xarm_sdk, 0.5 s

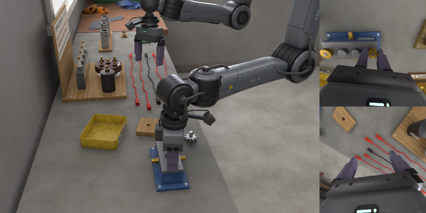R 459 -47 1030, 2 15 -99, 80 -60 -7, 94. L 368 416 925, 0 0 -100, 3 100 0, 28. Base. Camera 385 1055 1465, 3 -87 -50, -100 -3 0
right.set_servo_cartesian([459.1, -46.5, 1029.7, -175.9, -7.6, 52.7])
right.set_gripper_position(850)
left.set_servo_cartesian([368.5, 416.3, 924.7, 179.9, -0.1, 178.1])
left.set_gripper_position(251)
base.move(0.0, 0.0, 0.0)

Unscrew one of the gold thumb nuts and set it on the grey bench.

right.set_servo_cartesian([459.5, -46.4, 1029.6, -175.9, -7.7, 52.7])
left.set_servo_cartesian([369.5, 417.2, 924.8, 179.9, -0.1, 241.2])
left.set_gripper_position(162)
base.move(0.0, 0.1, 0.0)
